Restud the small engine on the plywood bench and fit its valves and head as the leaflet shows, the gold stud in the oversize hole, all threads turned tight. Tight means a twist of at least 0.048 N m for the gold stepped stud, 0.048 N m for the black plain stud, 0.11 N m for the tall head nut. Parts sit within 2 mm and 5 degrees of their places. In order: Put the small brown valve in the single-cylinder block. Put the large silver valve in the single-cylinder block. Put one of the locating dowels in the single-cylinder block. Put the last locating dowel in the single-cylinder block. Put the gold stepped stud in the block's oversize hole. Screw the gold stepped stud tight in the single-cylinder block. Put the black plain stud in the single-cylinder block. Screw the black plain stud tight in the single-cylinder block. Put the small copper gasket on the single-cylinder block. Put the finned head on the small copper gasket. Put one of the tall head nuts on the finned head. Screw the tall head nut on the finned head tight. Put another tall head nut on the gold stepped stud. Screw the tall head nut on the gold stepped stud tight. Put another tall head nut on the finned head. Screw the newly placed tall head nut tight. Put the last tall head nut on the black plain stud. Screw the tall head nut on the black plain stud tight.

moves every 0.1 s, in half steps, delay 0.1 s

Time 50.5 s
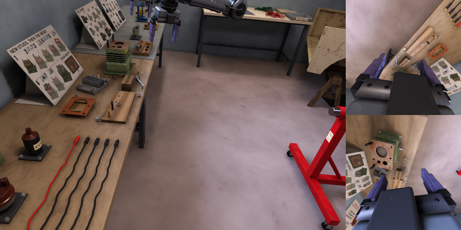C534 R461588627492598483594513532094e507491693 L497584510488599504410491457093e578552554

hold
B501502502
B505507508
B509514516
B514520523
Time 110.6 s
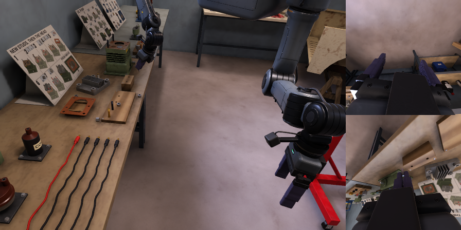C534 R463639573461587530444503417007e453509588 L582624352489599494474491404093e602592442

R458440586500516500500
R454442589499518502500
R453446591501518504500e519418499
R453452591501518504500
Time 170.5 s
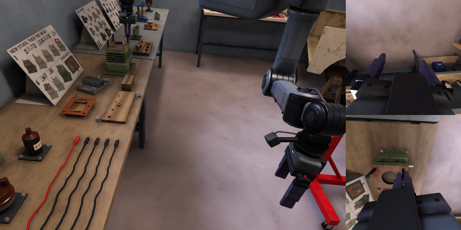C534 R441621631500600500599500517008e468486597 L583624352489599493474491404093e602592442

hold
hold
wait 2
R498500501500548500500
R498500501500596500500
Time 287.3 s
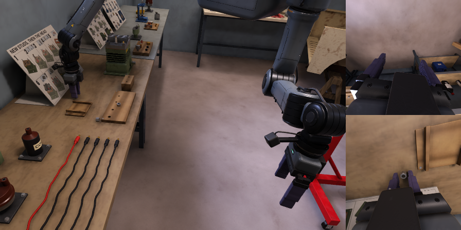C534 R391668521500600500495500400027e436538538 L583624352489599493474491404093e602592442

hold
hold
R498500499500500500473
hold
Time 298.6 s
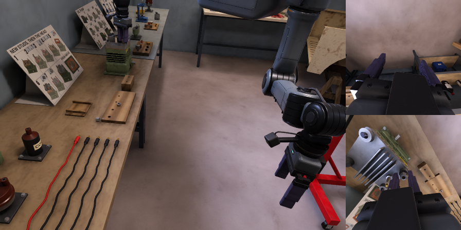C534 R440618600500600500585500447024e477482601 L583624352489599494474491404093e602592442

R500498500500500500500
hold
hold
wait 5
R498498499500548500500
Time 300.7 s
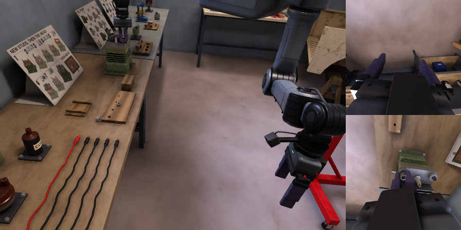C534 R440618601500600500400500493016e492496610 L583624352489599494474491404093e602592442

R499498498500610500500e528530512
R499498498500610500500
R497498497500610500500
R497498497499610502500e525534507
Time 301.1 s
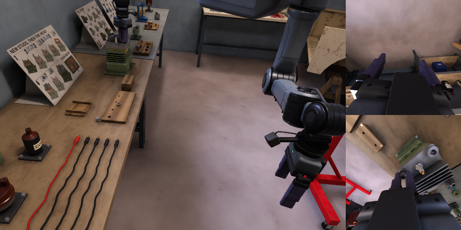C534 R440618600501600500429500571016e496502612 L583624352489599494474491404093e602591442

R497498497499612502500
R496498499500612500500e520538503
R496498499500610500500
R496498499499610502500
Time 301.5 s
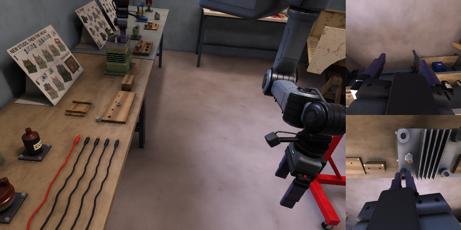C534 R440618600501600500508500600016e501511613 L583624352489599493474491404093e602592442

R496498499499612502500e516532500
R496498499499610502500
R496498499499602502510e517534498
R496498499500564500500
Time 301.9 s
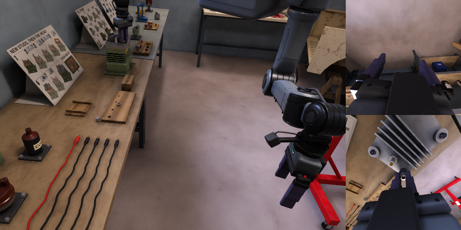C534 R440618600500600500579500561016e505518613 L583624352489599493474491404093e602592442

hold
hold
R498498499499500502500
hold
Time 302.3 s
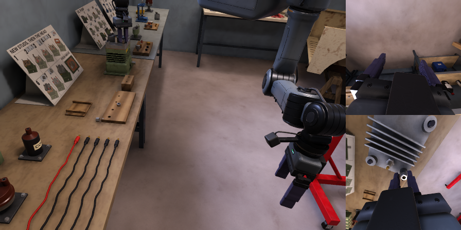C534 R439618600500600500585500553026e505519613 L582624352489599493474491404093e602592442

R501500502500492500500
R499500502500450500500
R500500500500408500500e489476501
R500500500500390500500
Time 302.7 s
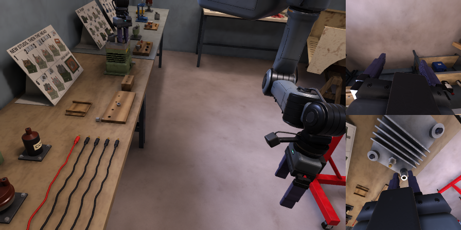C534 R440618600500600500560500580026e504516613 L582624352489599494474491404093e602592442

R500500500500388500500
R500498500500388500500e482464499
R500498500500388500500
R500500500500388500500e485468500
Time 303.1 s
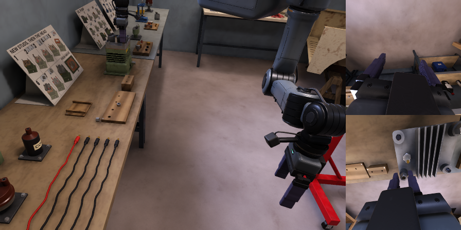C534 R440618600500600500477500597026e499507613 L583624352489599494474491404093e602592442

R500500500500388500500
R500500500500388500500
R500500500500388500500e483466495
R500500500500388500500
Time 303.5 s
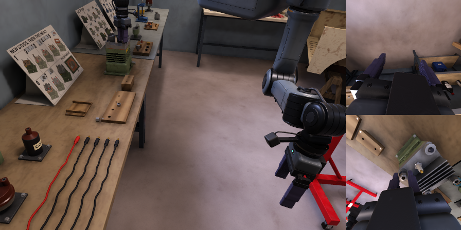C534 R439618600500600500411500545026e495500612 L582624352489599494474491404093e602591442

R500500500500388500500e483474493
R500500500499388502500
R502500501500388500500
R500500500500388500500
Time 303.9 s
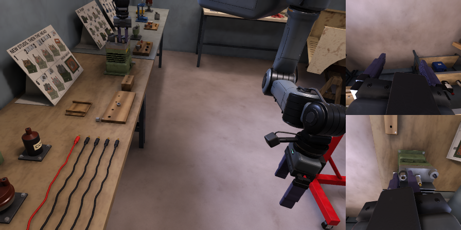C534 R440618600500600500408500461026e490494610 L583624352489599494474491404093e602592442

R498500499500386500500e478474488
R500500500500388500500
R500500500500388500500e480478489
R500498500500388500500
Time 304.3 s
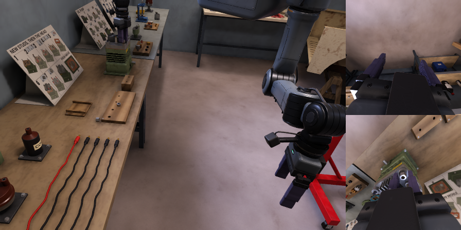C534 R440618600500600500471500404026e484488607 L583624352489599493474491404093e602592442

R500500500500388500500
R500500500500388500500e481484487
R500500500498388499500
R500500500498388499500
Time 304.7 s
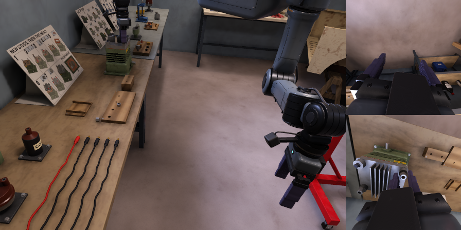C534 R440618600500600500555500416026e479484603 L583624352489599494474491404093e602592442

R500500500500396500474e483484487
R500500500499436502500
R500500500500478500500
hold
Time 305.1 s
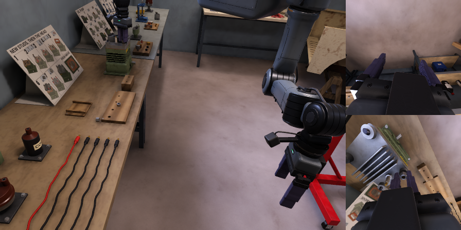C534 R440618600500600500589500454016e476482601 L583624352489599494474491404093e602592442

hold
hold
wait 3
R500500500500548500500
R500500500500596500500
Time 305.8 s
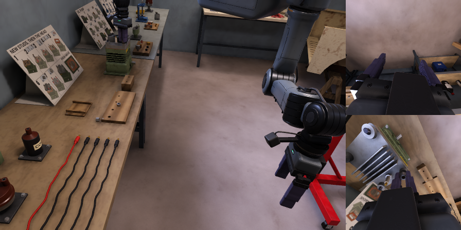C534 R440618600500600500586500449016e477482602 L583624352489599494474491404093e602592442

R500500500500610500500e524516517
R500500500500610500500
R500500500500610500500
R500500500500612500500e528522518
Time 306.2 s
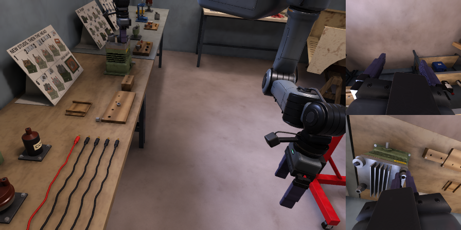C534 R440618600500600500519500402016e482486605 L583624352489599494474491404093e602592442

R500500500500612500500
R501500498500610500500
R501500498500610500500e522520512
R501500498499612502500
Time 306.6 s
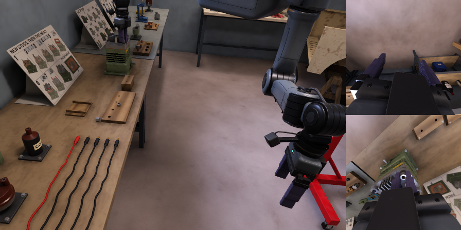C534 R440618601500600500438500422016e487491608 L582624352489599494474491404093e602592442

R499500498500612500500e526526513
R499500498500610500500
R499500498499610502500e526530511
R499500498499612502500
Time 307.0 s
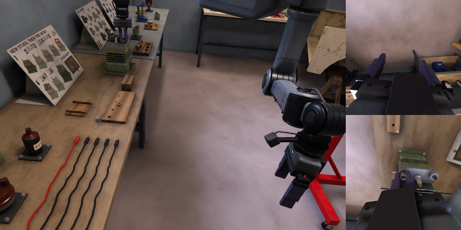C534 R440618601500600501400500497016e493497611 L583624352489599494474491404093e602592442

R499500498500612500500e521532508
R497500497500610500500
R497500497499610502500e521536506
R497500497499610502500
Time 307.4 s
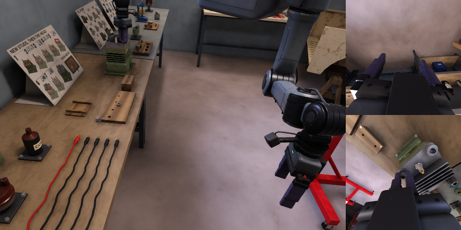C534 R440618601501600501432500574016e498504613 L583624352489599493474491404093e602592442

R497500497499610502500e524538504
R496500499499612502500
R496500499499612502500
R496500499499610502500e516534500
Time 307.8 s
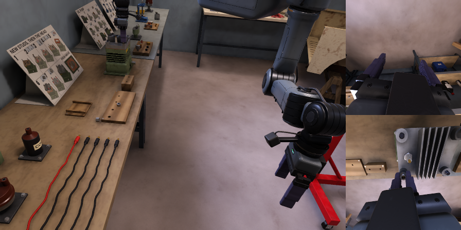C534 R440618600501600500512500599016e502512613 L583624352489599494474491404093e602592442

R496500499499610502500
R496500499500604500510e515536498
R496500501500564500500
hold
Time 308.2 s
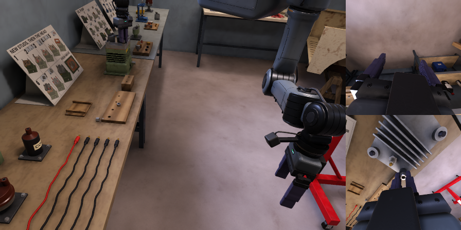C534 R440618600501600500579499562016e505519613 L583624352489599493474491404093e602592442

R498500501499502502500
hold
R500500500
R500498500500492500500
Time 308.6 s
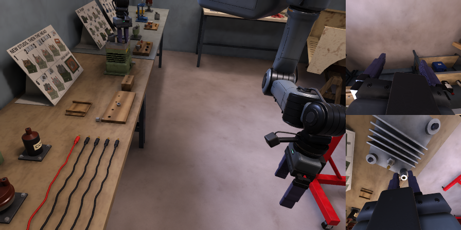C534 R440618600500600499581500559026e505519613 L583624352489599494474491404093e602592442

R500498500502454501500
R500500500502412501500
R500500500500394500500e487470501
R500500500500392500500 Le500502500
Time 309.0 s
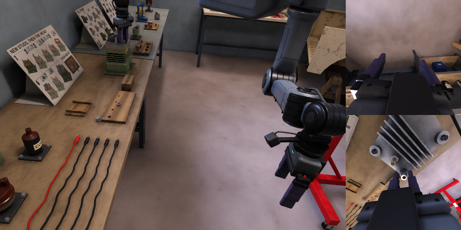C534 R440618600500600500546500589026e503513613 L583624352489599494474491404093e602591442

R500500500500392500500
R500500500500392500500
R500498500500392500500
R500500500500392500500e480466497
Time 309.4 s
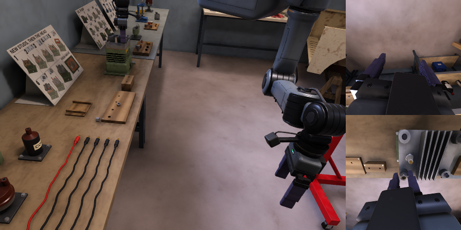C534 R440618600500600500465500594026e499506613 L583624352489599493474491404093e602592442

R499500502500394500500 Le500500500
R500500500500394500500
R500500500500392500500
R500500500500392500500
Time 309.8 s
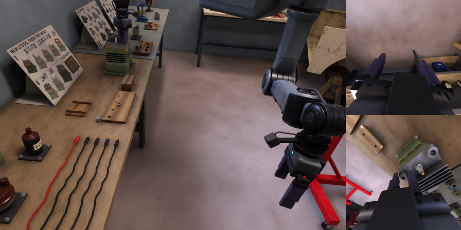C534 R440618600500600500407500537026e494499611 L583624352489599493474491404093e602592442

R500500500500392500500e479474492
R500500500500392500500
R500500500500392500500
R500500500500392500500e480476489
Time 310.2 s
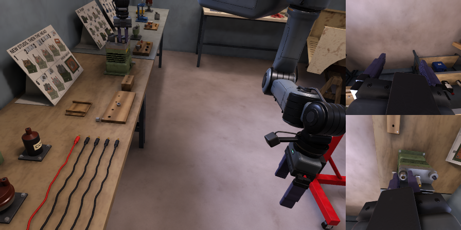C534 R440618600500600500411500455026e488492609 L583624352489599494474491404093e602591442

R500500500499392502500
R500500500500392500500
R500498500500394500500e480480489
R500500500500400500474
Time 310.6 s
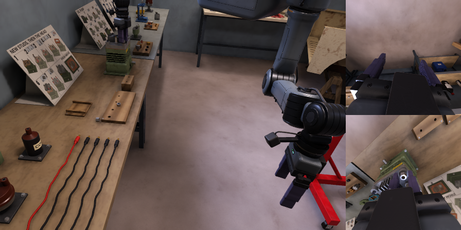C534 R440618600500600500473500404026e484488606 L583624352489599493474491404093e602592442

R500500500500438500500
hold
R500500500
hold
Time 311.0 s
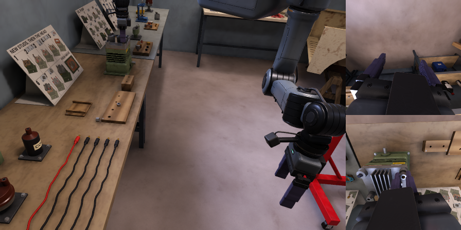C534 R440618600500600500511500401016e482486605 L583624352489599494474491404093e602592442

R500500500500500500500
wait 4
R501502498
hold
hold
R501502498500548500500
R501502498500596500500e523520514
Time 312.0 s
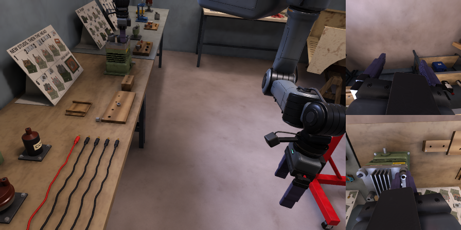C534 R440618600500600500495500400016e482487605 L582624352489599494474491404093e602592442

R501502498499610502500
R501502498500610500500
R501502498500610500500e522524512
R501502498500612500500
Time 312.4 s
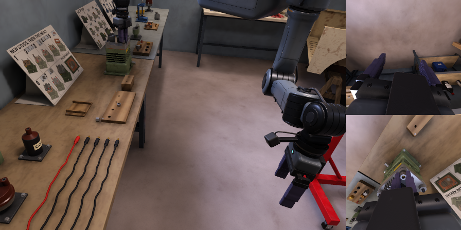C534 R440618601500600500422500437016e488492609 L582624352489599494474491404093e602592442

R501502496500612500500e526530513
R499502496500610500500
R499502496500612500500e522532510
R499502496499612502500
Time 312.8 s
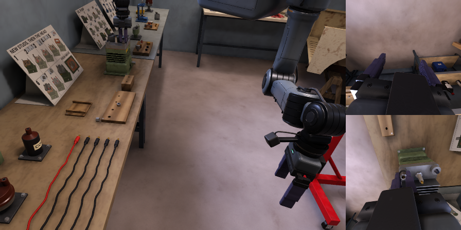C534 R440618601500600501402500519016e493498611 L583624352489599494474491404093e602592442

R499502496499610502500e525532509
R497502497498610499500
R497502497499612502500e523538506
R497502497499612502500
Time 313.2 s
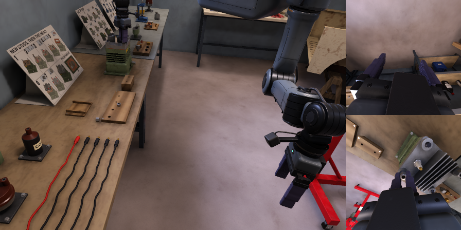C534 R440618601500600501450500586016e498505613 L583624352489599494474491404093e602592442

R497502497499610502500
R497502497499612502500e520540501
R496502499499612502500 Le500500500
R496502499499612502500
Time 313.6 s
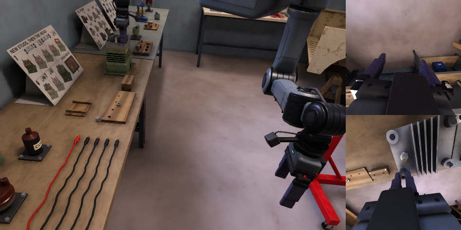C534 R440618600501600500532500595016e503514613 L583624352489599494474491404093e602591442

R496502499499612502500
R496502499500604500510
R496502501500564500500
R498502501499522502500
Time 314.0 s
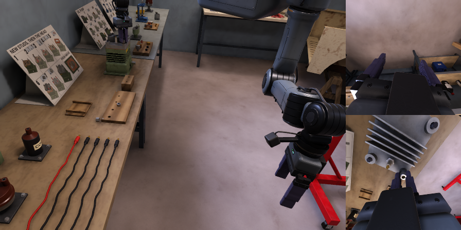C534 R440618600501600500586499552016e505519613 L583624352489599493474491404093e602592442

hold
hold
hold
R500500500500492500500
R500500500500454500500e494492500
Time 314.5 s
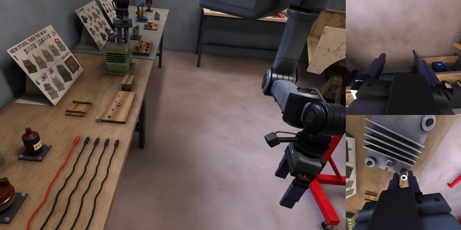C534 R440619600500600500586500551026e505519613 L583624352489599493474491404093e602592442

R500500500500412500500
R500500500500394500500
R500500500500392500500e481464501
R500500500500392500500
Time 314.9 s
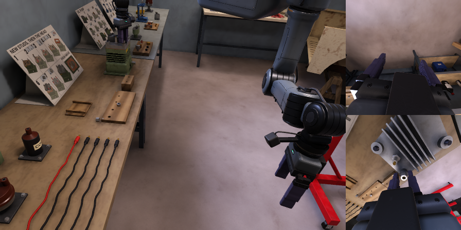C534 R440619600500600500537500593026e502512613 L583624352489599494474491404093e602592442

R500498500500392500500e484470498
R500498500500392500500
R500502500500392500500
R500502500500392500500e481474495
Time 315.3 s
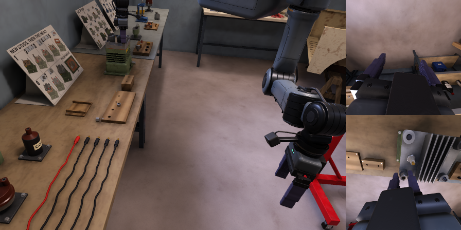C534 R440619600500600500455500589026e497505612 L582624352489599494474491404093e602591442

R500498500500394500500 Le501502498
R500498500500394500500
R500500500499392502500e481470493
R500502500500392500500
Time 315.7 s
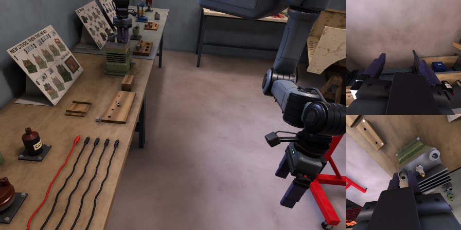C534 R440619600500600500404500527026e493498611 L582624352489599494474491404093e602592442

R500500500500392500500e478472490
R498500499500392500500
R500498500500392500500e482478491
R502500501500392500500
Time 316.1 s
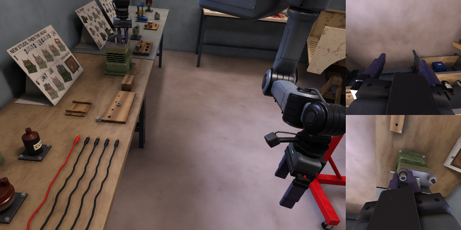C534 R440619600500600500416500446026e488492609 L583624352489599493474491404093e602592442

R500500500500392500500
R500500500500392500500e482480489
R500500500500400500474
R500500500500438500500
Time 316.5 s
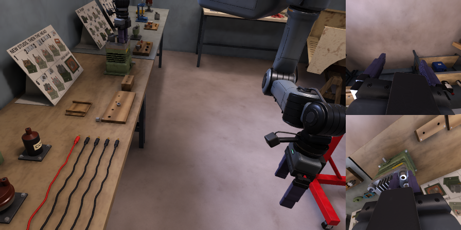C534 R440619600500600500483500401026e483488606 L582624352489599494474491404093e602592442

hold
hold
hold
hold
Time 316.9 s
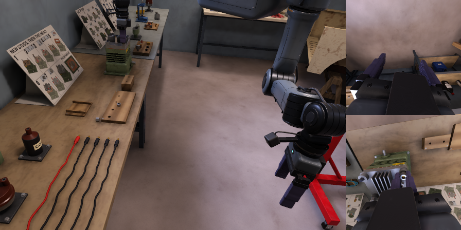C534 R440619600500600500500500400016e482487606 L583624352489599494474491404093e602592442

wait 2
R501500498498546499500
R501500498500592500500e520516511
R501500498500604500500
R501500498498604499500e527526515
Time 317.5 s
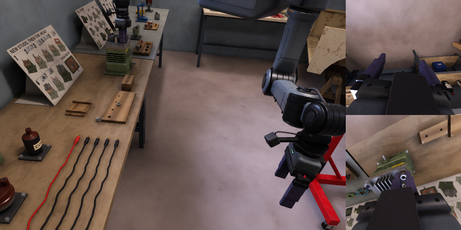C534 R440619600500600501457501410016e485490607 L583624352489599494474491404093e602592442

R501500498500606500500
R501500498500606500500
R501500498500606500500e522524510
R499500498500606500500
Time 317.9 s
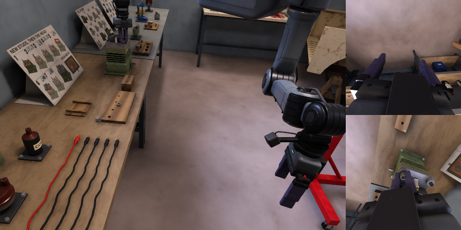C534 R440619601500600500405500470016e491495610 L582624352489599494474491404093e602592442

R499500498499608502500e528532512
R499500498499608502500
R499500498500606500500
R497500497500606500500e517534505
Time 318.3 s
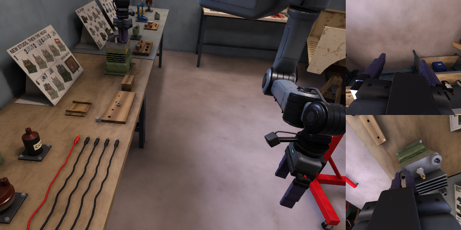C534 R440619601500600500413500550016e495502612 L583624352489599494474491404093e602591442

R497500497499606502500
R497500497499606502500
R497500497500606500500e518536503
R496500499499606502500
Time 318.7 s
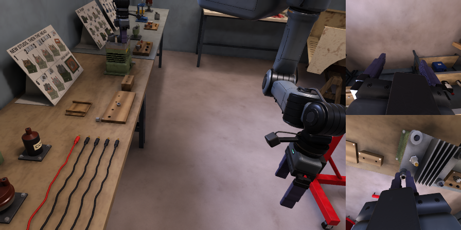C534 R440619600501600500477500597016e500509613 L583624352489599493474491404093e602592442

R496500499499606502500
R496500499500608500500e515534500
R496500499499606502500
R496500499499598502510e515534498
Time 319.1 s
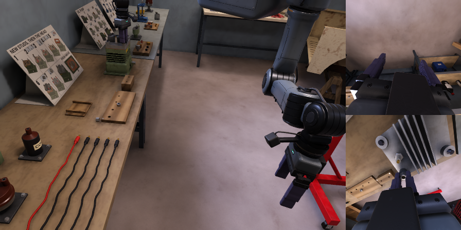C534 R440619600501600500557500583016e504516613 L583624352489599494474491404093e602592442

R496500499500560500500
R498500499500522500500
hold
hold
